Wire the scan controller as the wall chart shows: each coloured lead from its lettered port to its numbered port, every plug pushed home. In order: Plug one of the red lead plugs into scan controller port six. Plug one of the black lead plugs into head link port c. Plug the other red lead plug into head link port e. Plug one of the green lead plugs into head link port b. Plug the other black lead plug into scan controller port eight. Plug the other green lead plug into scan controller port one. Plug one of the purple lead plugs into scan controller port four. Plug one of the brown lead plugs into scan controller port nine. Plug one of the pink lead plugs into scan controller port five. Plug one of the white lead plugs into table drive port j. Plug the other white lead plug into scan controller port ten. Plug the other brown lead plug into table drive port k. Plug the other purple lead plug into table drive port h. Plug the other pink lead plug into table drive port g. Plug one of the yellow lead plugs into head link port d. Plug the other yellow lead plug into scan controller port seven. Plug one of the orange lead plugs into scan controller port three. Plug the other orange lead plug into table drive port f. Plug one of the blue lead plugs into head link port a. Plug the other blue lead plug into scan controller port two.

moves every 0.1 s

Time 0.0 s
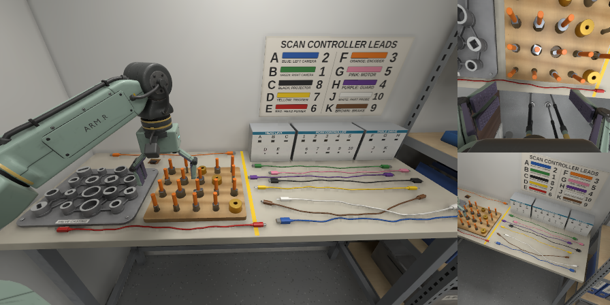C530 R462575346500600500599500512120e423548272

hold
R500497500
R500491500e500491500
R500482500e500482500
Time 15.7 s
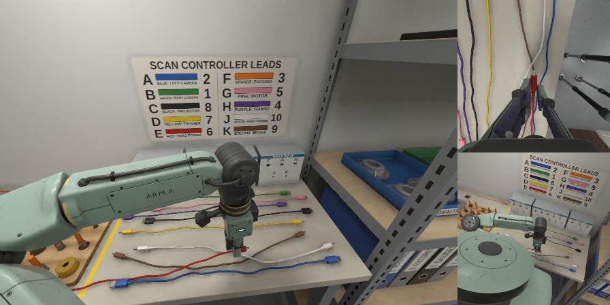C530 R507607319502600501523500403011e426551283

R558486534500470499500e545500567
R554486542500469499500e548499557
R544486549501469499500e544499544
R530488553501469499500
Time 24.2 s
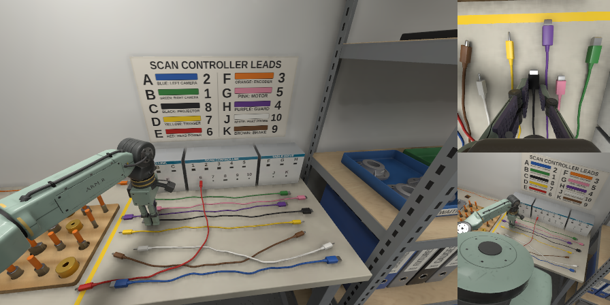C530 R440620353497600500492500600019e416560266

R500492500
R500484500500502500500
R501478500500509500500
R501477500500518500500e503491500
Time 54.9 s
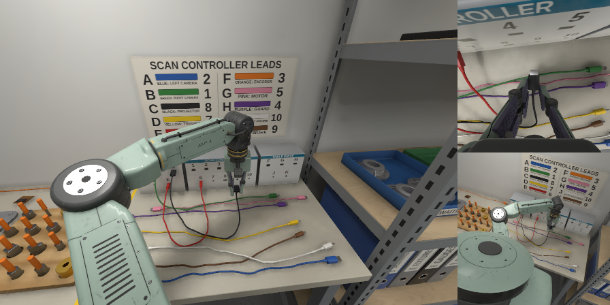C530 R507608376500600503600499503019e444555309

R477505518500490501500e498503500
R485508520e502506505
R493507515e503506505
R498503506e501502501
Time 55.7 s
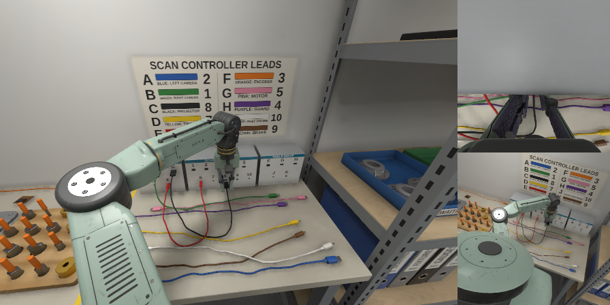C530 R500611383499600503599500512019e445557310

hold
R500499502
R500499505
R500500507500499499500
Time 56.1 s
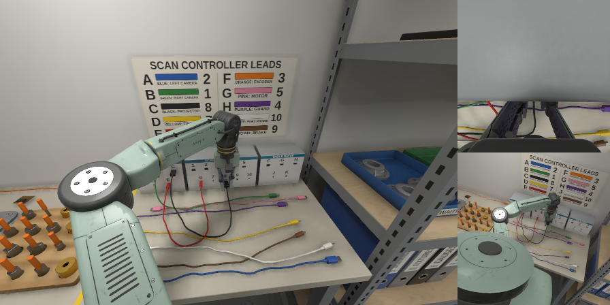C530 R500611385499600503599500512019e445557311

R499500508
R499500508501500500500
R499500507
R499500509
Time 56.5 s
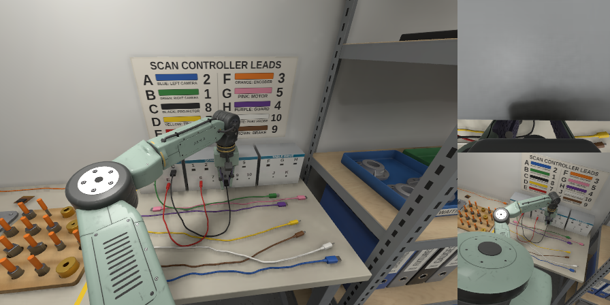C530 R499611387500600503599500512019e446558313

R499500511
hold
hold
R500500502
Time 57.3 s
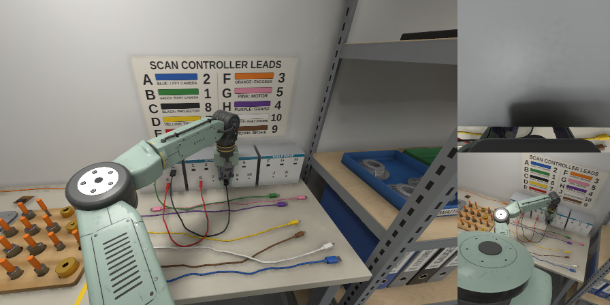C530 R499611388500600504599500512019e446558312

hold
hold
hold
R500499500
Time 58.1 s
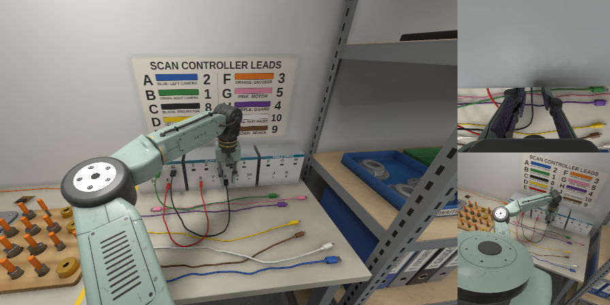C530 R502604385500600504600500507030e447555312

R523486493500521500500e509497505
R524496497500529500500e510503509
R525502499500533500500e511507511
R525502499500533500500e512507512
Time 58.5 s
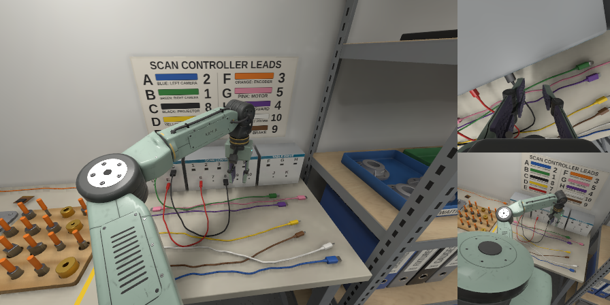C530 R512602383501600504594500465033e451555315

R525502498500533500500e512507511
R525501498500533500500e513506511
R525502499500533500500e514507511
R525501499500533500500e514508511
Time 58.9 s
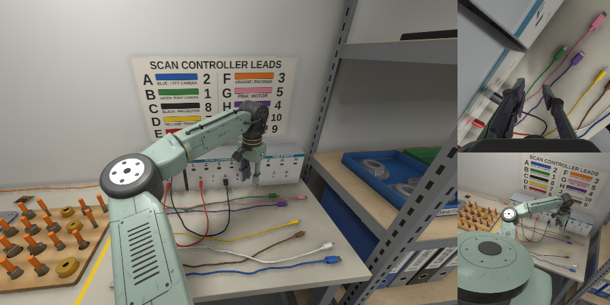C530 R523602383503600502566500425033e457558319

R524502499500532500500e514506510
R525502498500533500500e516504510
R525503498500532500500
R525504499501530500500
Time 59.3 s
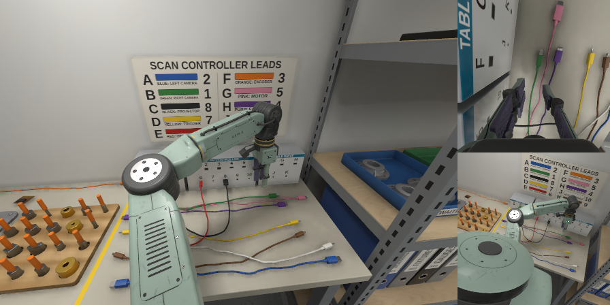C530 R534604382503600501525500403033e463560324

R524510499501519500500
R523515499500508500500
R514512499
R505506500
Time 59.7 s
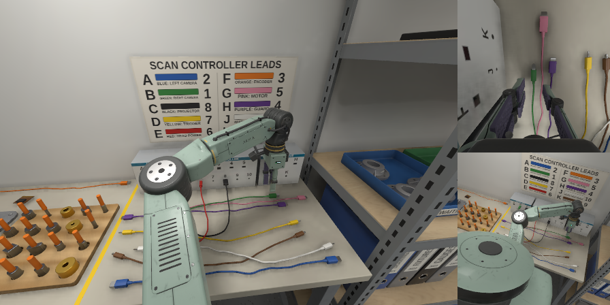C530 R541608382503600500512500401033e469564327

hold
hold
hold
R503506500504500501491e497498498
R507512500508500502500e497496498
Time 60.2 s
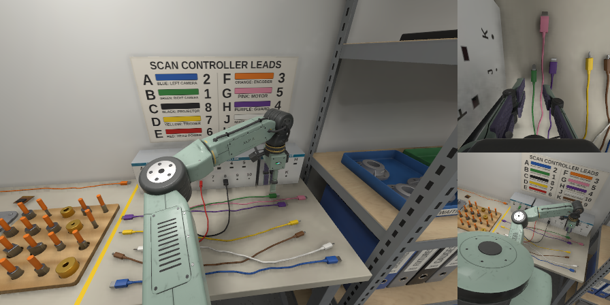C530 R542609382503600503513502401032e469564327

R508516500510500503500
R507517500508500503500
R504517501505500502500
R502514502
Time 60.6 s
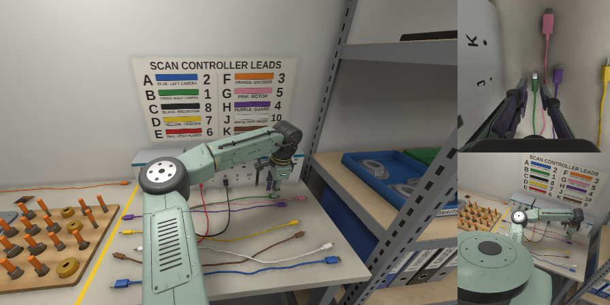C530 R545617382499599514512514402024e468565327

R500508503
R499502504
R499499504
R500498504
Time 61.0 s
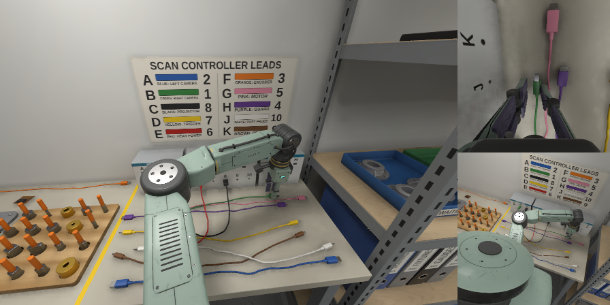C530 R544619384499599514512514402024e469566328

R500497504
R500497504
R499498504
R499498505
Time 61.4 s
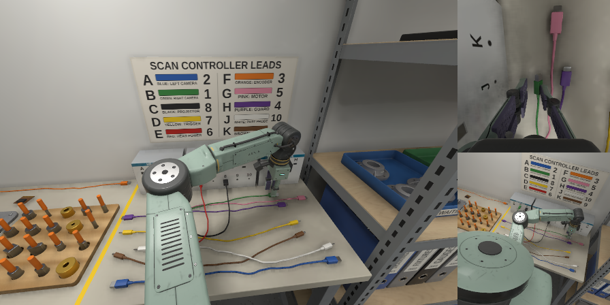C530 R544618385499599514512514402024e469566328

R499499505
R500500505
R499501505
R499501505
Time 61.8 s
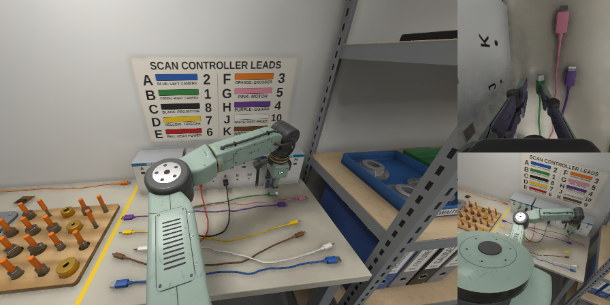C530 R544617388499599514512514402024e470566328

R500501504
R500500503500500500504
R500496500499500499500
R498492496498500498500
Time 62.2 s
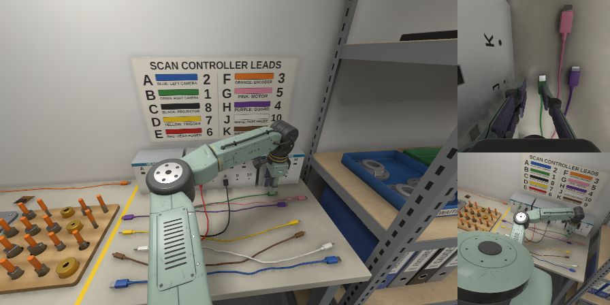C530 R544617389499599513512513402028e471566329

R494490491497500498500e491495495
R491491489497501497500e486495493
R493494492498500498500
R496498496
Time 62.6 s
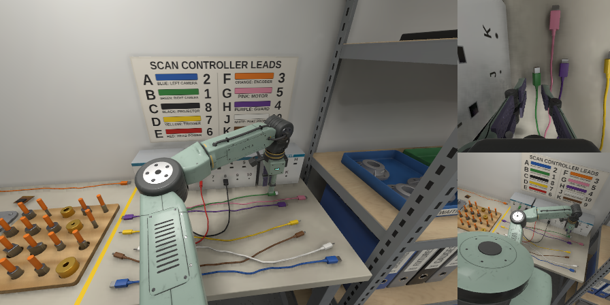C530 R541613385503599510512510401028e467564327

R499500498499500500500
hold
R500500500
hold
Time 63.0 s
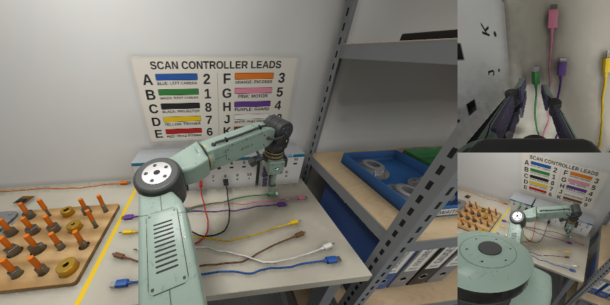C530 R541613384503600509512509401028e466564326

hold
hold
hold
hold
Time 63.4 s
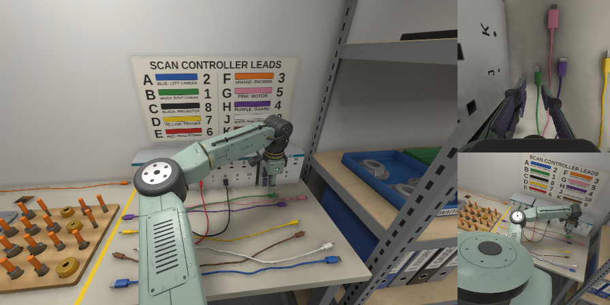C530 R541613384503600509512509401028e466564326

hold
hold
hold
R503502499501498501496
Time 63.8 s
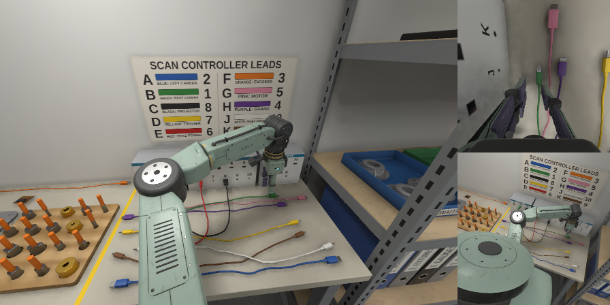C530 R541613384503600509512509401028e466564326

R506505498502495502500
R508508497503494503500
R508510498503495503500
R505511499502497502500
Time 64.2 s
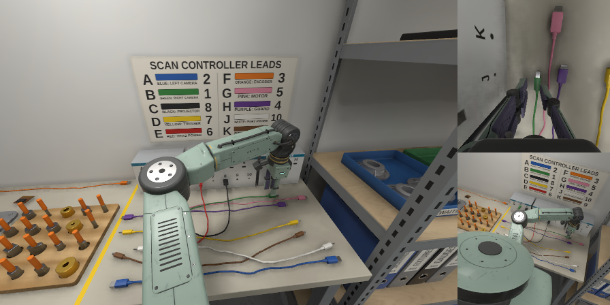C530 R544616384498599513519513403024e469564327

R501510501
R499506502
R499502503
R500499504
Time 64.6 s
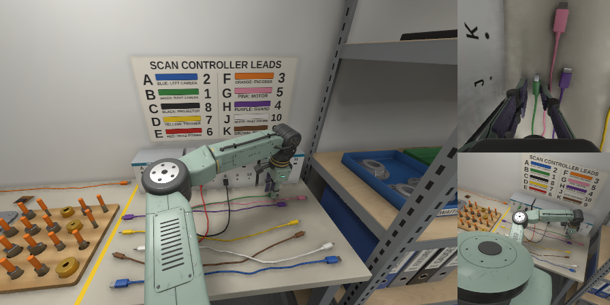C530 R544619384497599514520514403024e469566328

R500498503
R499497503
R499497503
R499498504
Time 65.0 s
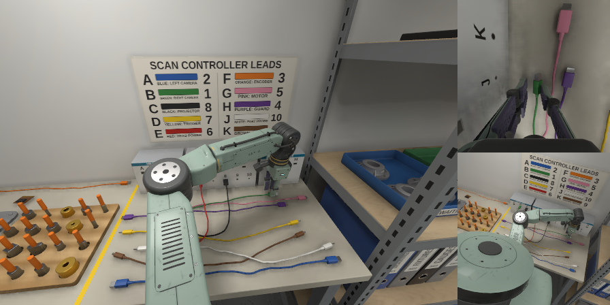C530 R544618386497599514520514403024e470565328

R499498504
hold
hold
hold
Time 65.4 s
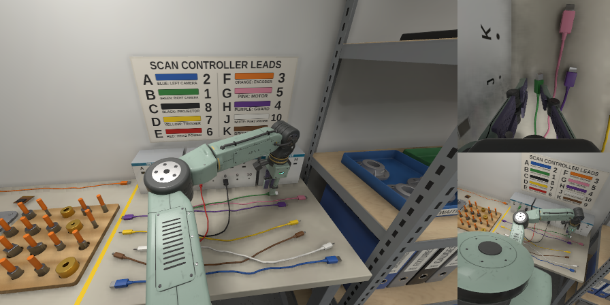C530 R543617387497599514520514403024e470565328

hold
R500500502
R500499504
R499499505
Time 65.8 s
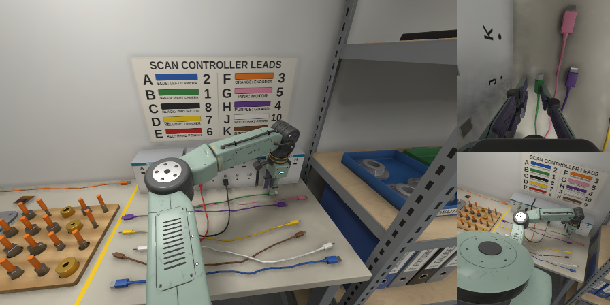C530 R543617387497599514520514403024e471565328

R499500504
R499501504
R500502504
hold
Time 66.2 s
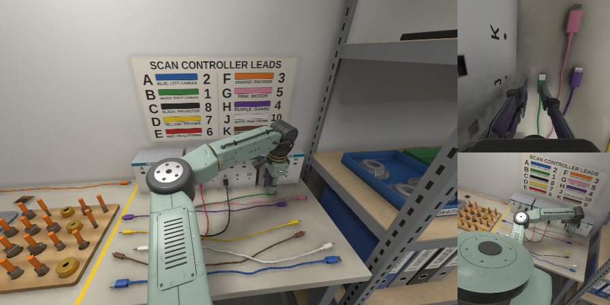C530 R543617389497599513520514403024e471566329

hold
R500500500
R500498500
R500496500
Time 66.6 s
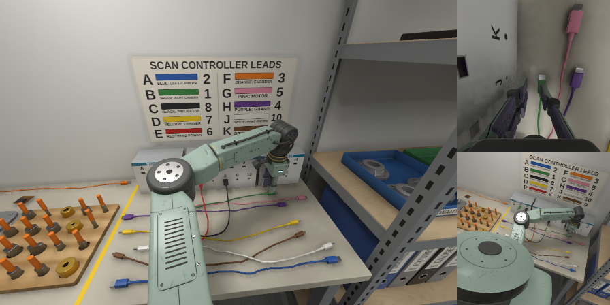C530 R543617389497599513520514403024e471566329

R500495499e501494499
R501494497
R501494496
R501495496
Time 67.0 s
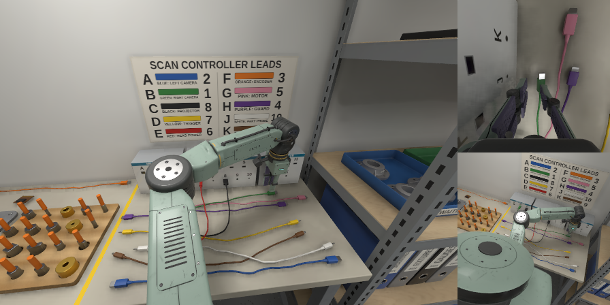C530 R543615388497599514520514403024e471564328

R500497496
hold
hold
hold
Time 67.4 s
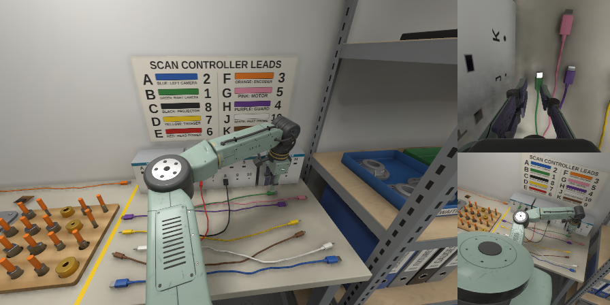C530 R543614387497599514520514403024e471563328

R497499494501501499500
R494500489503502498500
R494505490503502498500
R496511495
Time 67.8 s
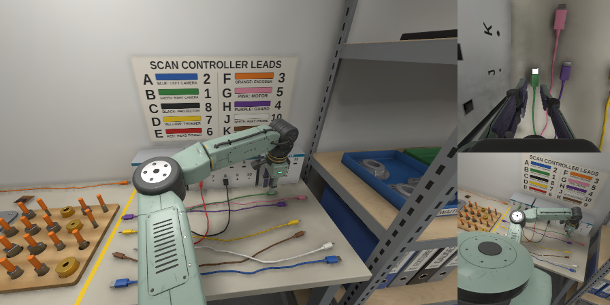C530 R542614384500599517518517403024e466564326

R498514499
R499512501500500500500
R500507501
hold
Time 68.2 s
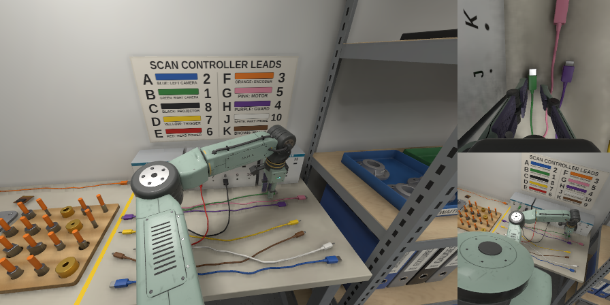C530 R541619384500599517518517403024e464566326

hold
R500500500500500500476
hold
hold
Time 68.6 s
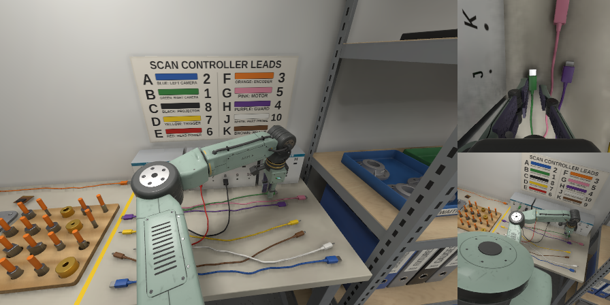C530 R541619384500599517518517403020e464566326

hold
hold
hold
hold
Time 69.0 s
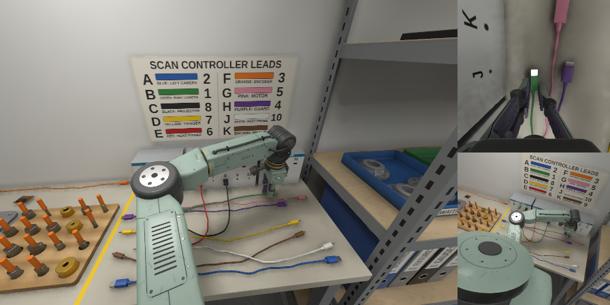C530 R541619384500599517518517403014e464566326

hold
hold
hold
R500493499e499493498
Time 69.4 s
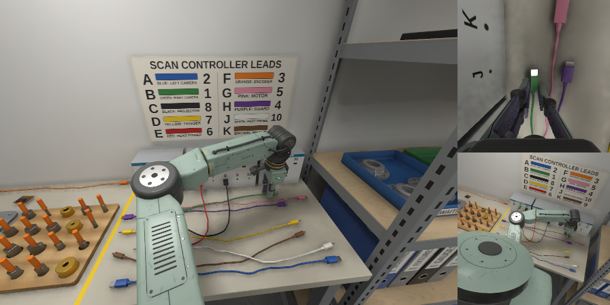C530 R541619384500599517518517403014e464566326

R499484497500499500500e499489497
R496473495498492499500e500485496
R490468494495484499500e500484495
R476472494494477498500e491487492
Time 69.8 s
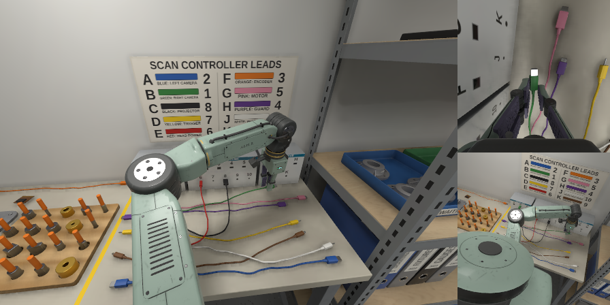C530 R538608382499599513533513407014e464561324

R462481493493473497500e479491487
R452487493492470496500e472495483
R451490493492470495500e471498482
R451490493493470495500e469499479
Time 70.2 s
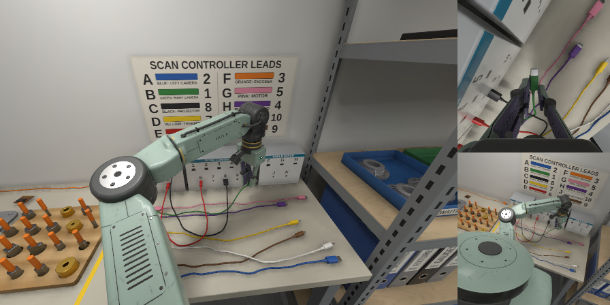C530 R518602379503600503570500429014e453558318

R452490493494471494500e469499477
R451490493494470493500e468500474
R452490493495470493500e469501472
R452490492496471493500e470501470
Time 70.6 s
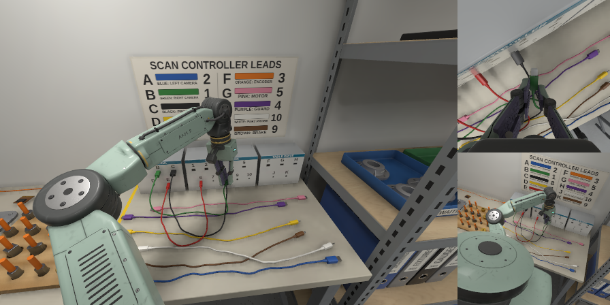C530 R498598375513599499593488466014e440558307

R451491492497470492500e470501467
R452491492499471492500
R454491493499473493500
R460493498499480495500
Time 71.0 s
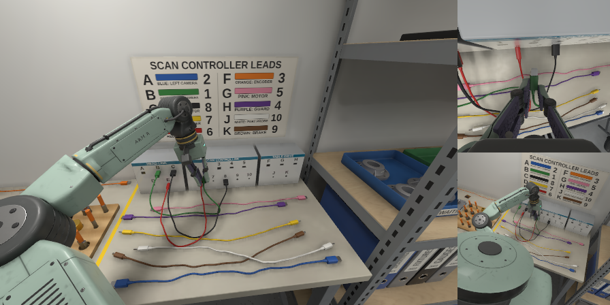C530 R478594372523597504597476507014e428559292

R466497505500487496500e491501486
R477503514
R488506520500499500500
R496505515
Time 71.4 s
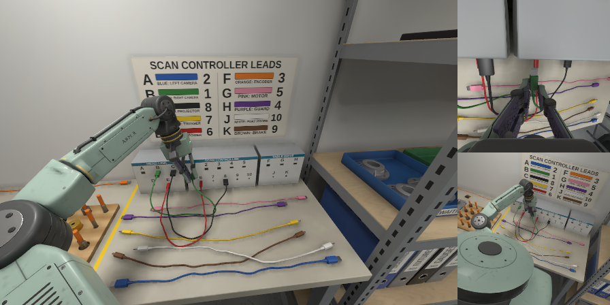C530 R469595378526596506595473514014e427561291

R499502507
hold
R500500501
hold
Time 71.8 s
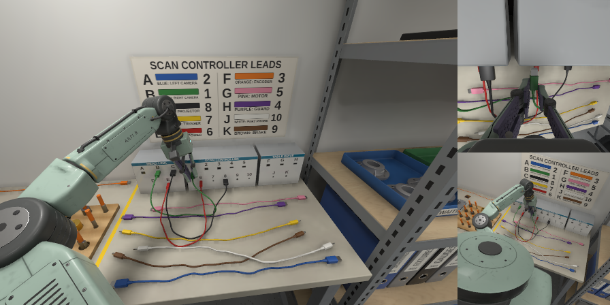C530 R469595379525597506596474514014e427561292

hold
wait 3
R500500503500499502500
R500500505501499503500
R500500507501500503500
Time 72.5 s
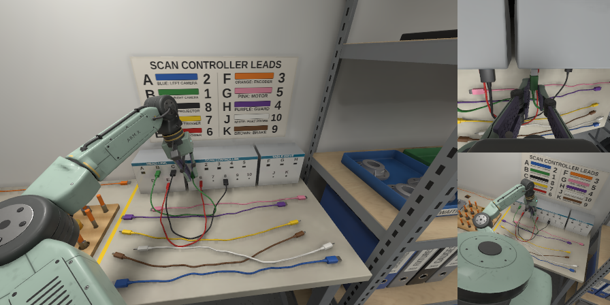C530 R469595380523597507596476515014e428560293

R499500509
R498500510
R499501510
R499501511
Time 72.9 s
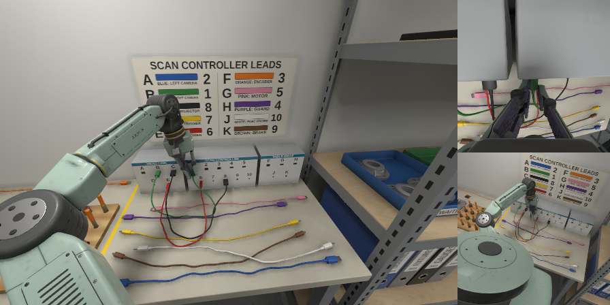C530 R468595384522597506596477514014e430560297

R499501511
R499501510
R499501506
R500501502
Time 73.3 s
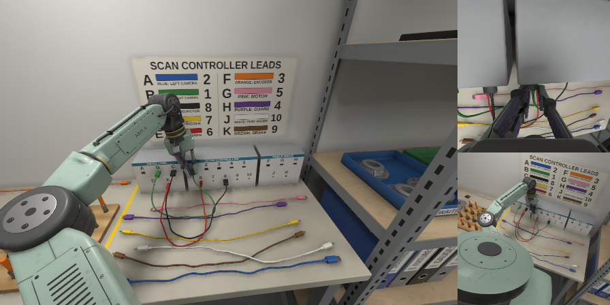C530 R468595385522597505596478514014e432561299

R500501499e496497494
R500501498
hold
hold
